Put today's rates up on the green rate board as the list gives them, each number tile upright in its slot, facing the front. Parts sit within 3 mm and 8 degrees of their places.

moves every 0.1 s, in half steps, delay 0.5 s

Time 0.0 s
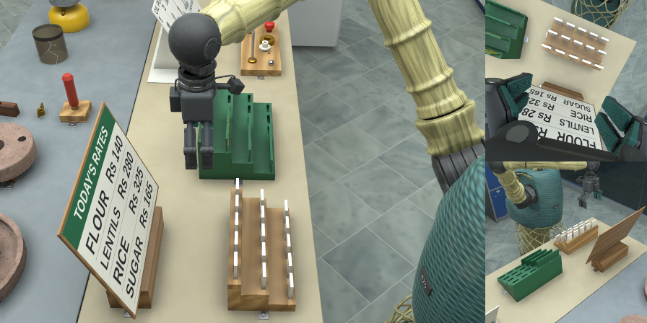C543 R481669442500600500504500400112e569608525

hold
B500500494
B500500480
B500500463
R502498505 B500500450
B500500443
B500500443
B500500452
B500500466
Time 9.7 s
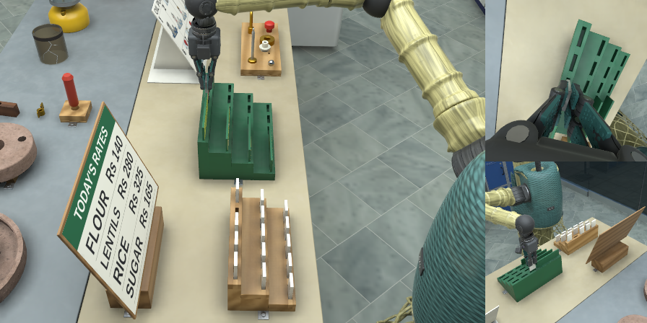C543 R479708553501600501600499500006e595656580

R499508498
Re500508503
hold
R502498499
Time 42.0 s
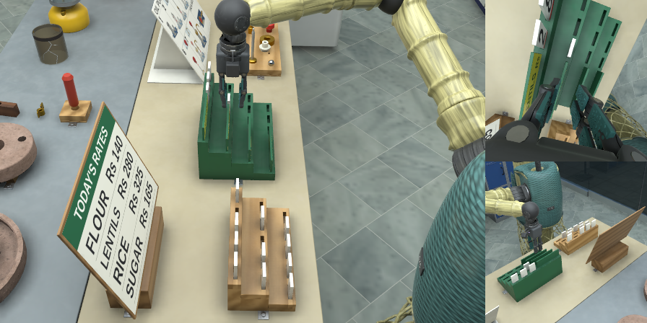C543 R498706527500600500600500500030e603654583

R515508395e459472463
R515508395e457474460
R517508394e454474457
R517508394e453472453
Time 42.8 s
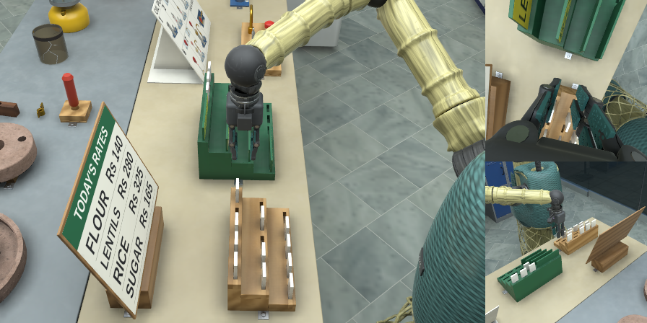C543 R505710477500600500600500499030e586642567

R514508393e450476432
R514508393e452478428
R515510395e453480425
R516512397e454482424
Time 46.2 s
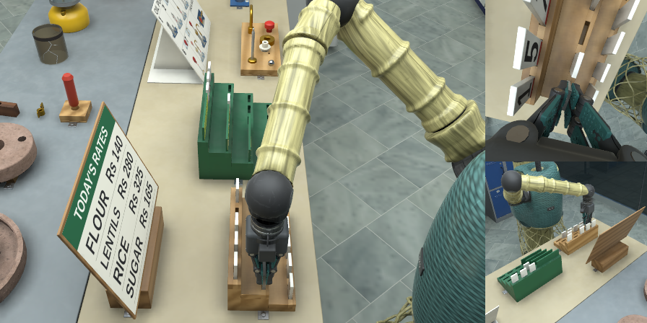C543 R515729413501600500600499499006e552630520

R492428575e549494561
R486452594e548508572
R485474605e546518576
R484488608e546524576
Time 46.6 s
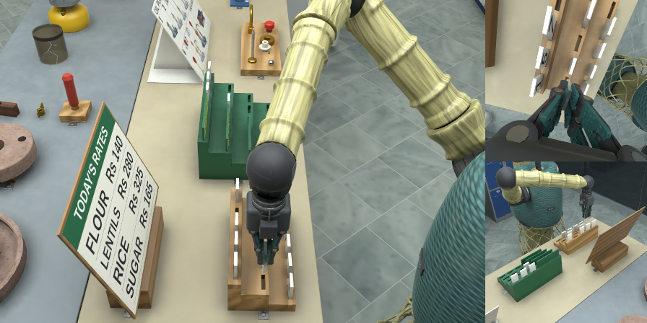C543 R514710417500600499600500499006e559626526

R484494608e546528573
R484496611e545530569
R484496611e547530565
R486496609e546530560
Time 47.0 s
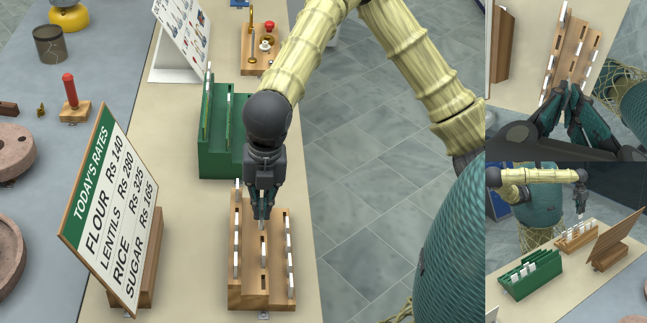C543 R511699437500600499600500499006e570627541

R484496608e545532556
R484496611e546532553
R484496611e545532549
R484494611e541530544
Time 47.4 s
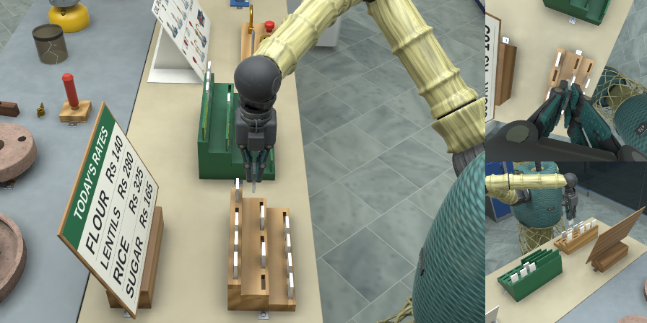C543 R508697461501600499600499499006e581634557

R483494609e540530540
R483496609e538530536
R484496611e536530533
R484494611e533528530
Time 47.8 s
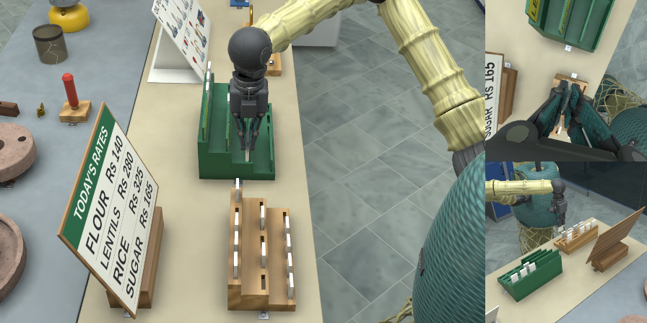C543 R504696489501600499600499499006e591641569

R484496608e529526525
R484496608e527524522
R483494609e525522519
R484496611503500500500e521520517
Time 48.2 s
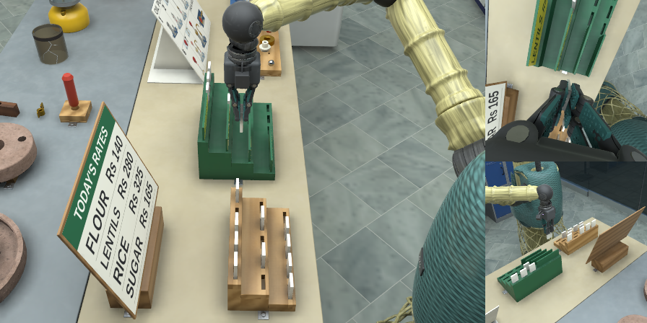C543 R501694513501600499600499499006e600648578

R483502609e517520515
R484516603e514524515
R486538597e512530516
R488560580e511532517
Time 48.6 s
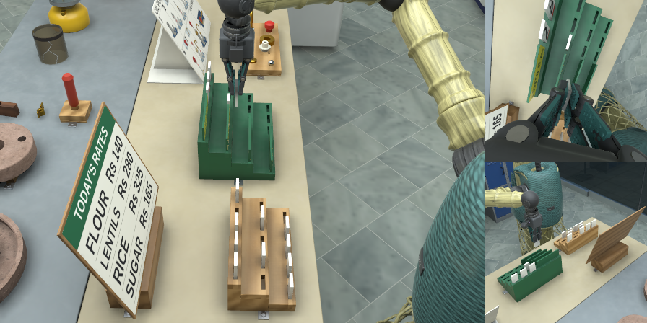C543 R498693534501600499600499499006e606654583

R491574555e507532515
R495574529e505530514
R497562512e505524509
R498546504e503520508
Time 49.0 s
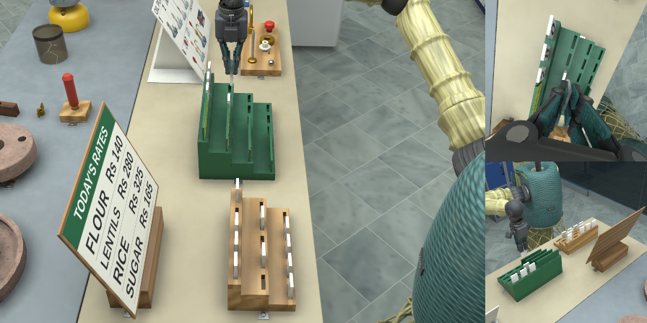C543 R495697558501600499600499500006e609659587

R500530500e501512504
R502516499
R500506497
hold
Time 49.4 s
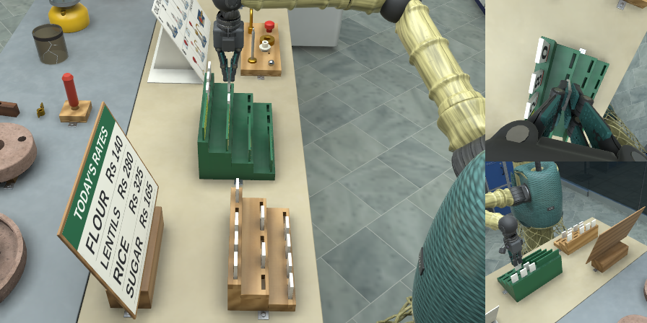C543 R493713566501600500600499500006e610666590

hold
hold
R502506499
R502514499
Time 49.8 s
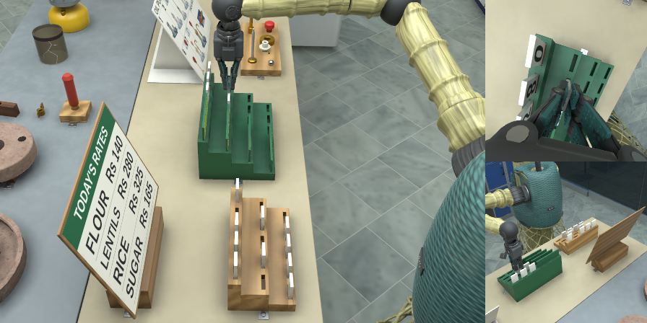C543 R493717566500600500600500500006e611667590

R500520500
R500522500
R502520499
R502514499
R499506498
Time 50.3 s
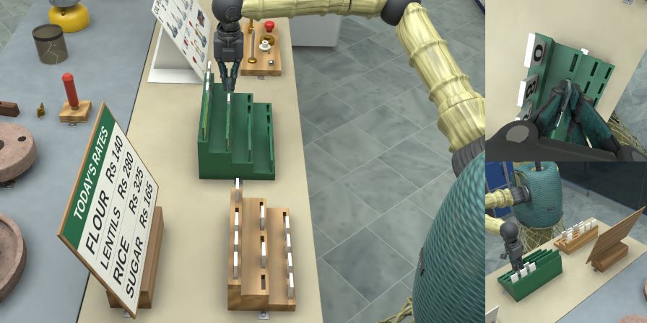C543 R493719566500600500600500500006e611668590

hold
hold
hold
R502504499500500500524
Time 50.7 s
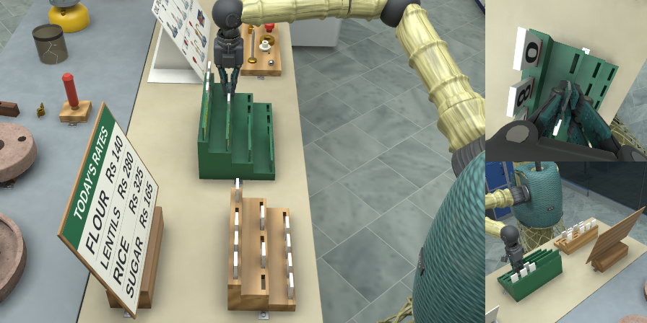C543 R494722566500600500600500500006e611669591

hold
hold
hold
R499486498
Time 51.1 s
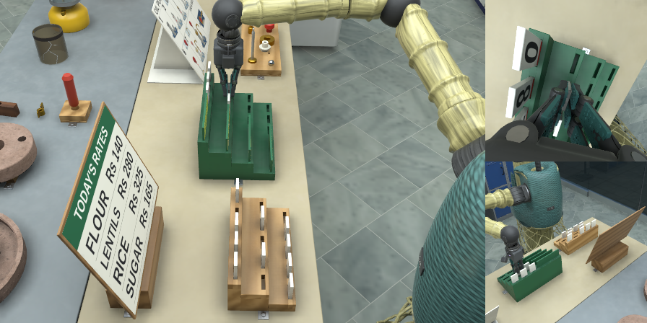C543 R493722566500600500600500500006e611669591

R499470498
R500450497
R502432493e498482494
R505420484e498478491
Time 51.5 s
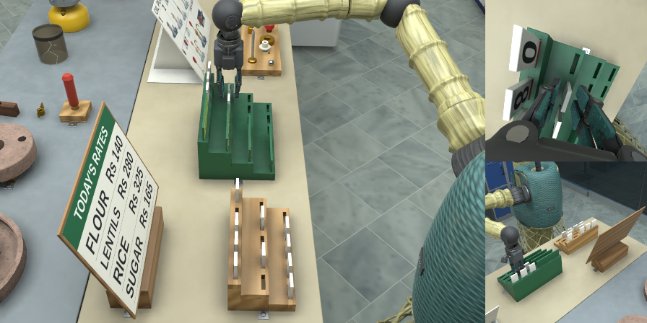C543 R494723566501600500600499500030e611669591

R510416467e499470488
R516434442e500474490
R522472417
R525504405
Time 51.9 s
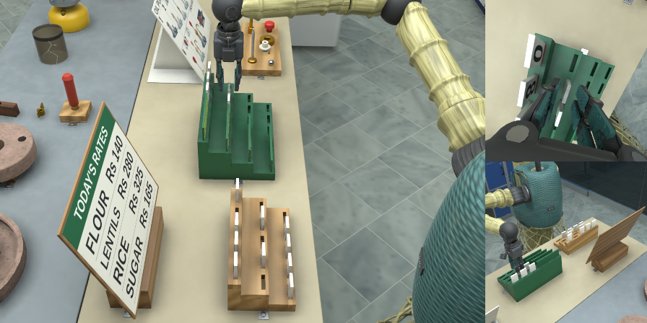C543 R494711566500600500600500500030e611666590

R528516402
R528520402e494494495
R527522401e488496494
R527524401e484492492
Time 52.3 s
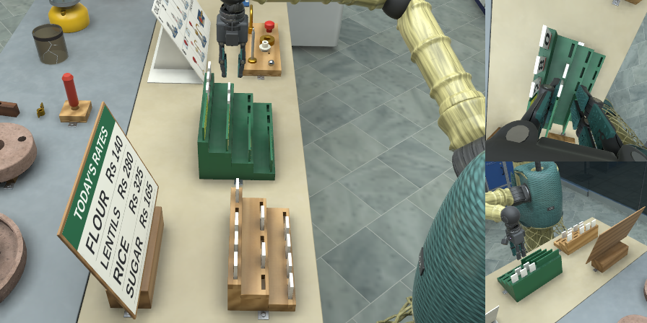C543 R497700554500600500600500500030e611660588

R529522400e481488489
R529522400e479484486
R527522401e475482484
R527522401e470482480
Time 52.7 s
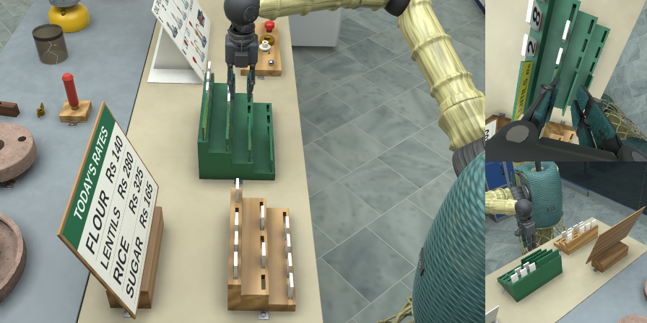C543 R503704532500600501600500499030e610658586

R527522401e467480477
R527522401e462478474
R527522401e460476470
R529524400e457476467
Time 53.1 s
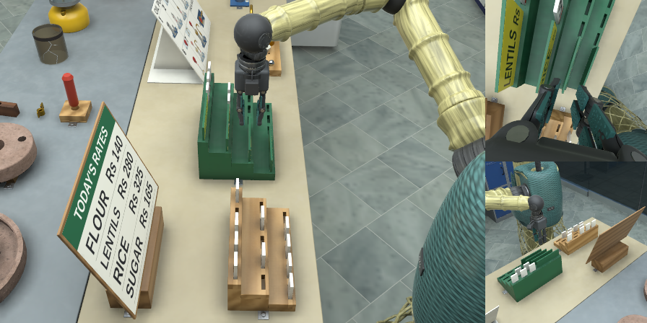C543 R509709511500600501600500500030e605654583

R529522400e454476463
R527522401e450474458
R527522401e447474455
R527524401e445474449
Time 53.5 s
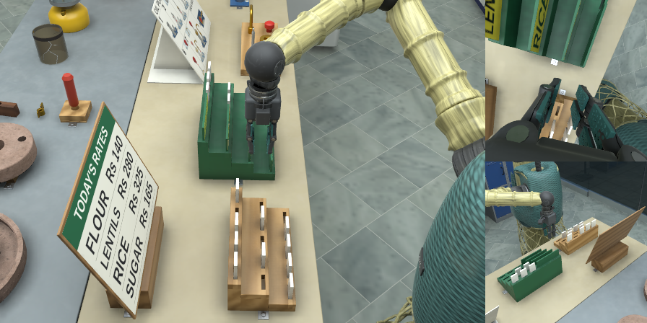C543 R516714489500600501600500500030e597649577

R527526401e443474443
R527528406e443478443
R524532416e449482446
R517534434e456492456
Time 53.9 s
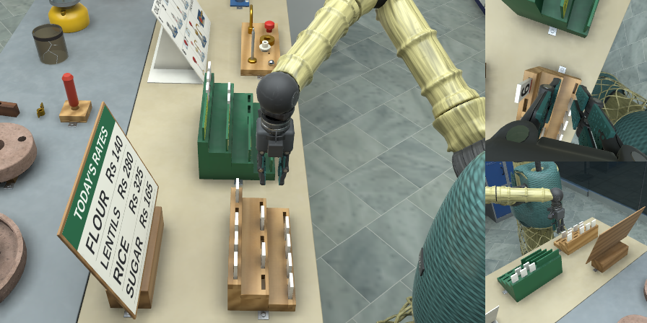C543 R522718467500600500600500499030e585643567

R512536453e463502468
R508534471
R503526488
R500514497
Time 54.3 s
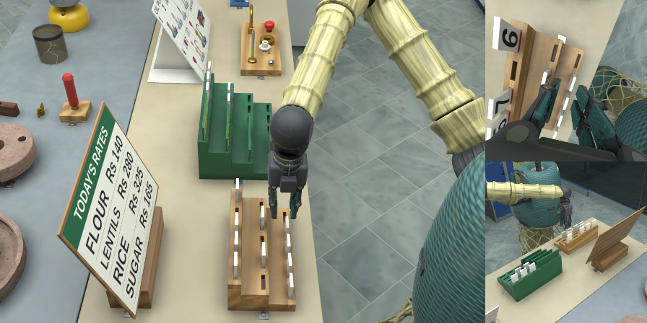C543 R528725445501600501600499500030e573637554

R500506500
hold
hold
hold
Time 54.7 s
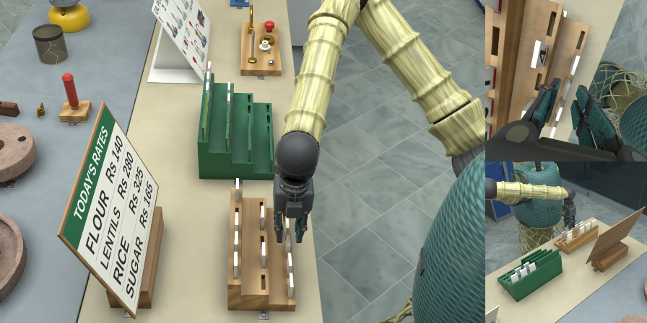C543 R530732440501600500600499500030e567637548

R502520499498500501494
R502540496498500501488
R500540497e482518496
R502528499
R503514500
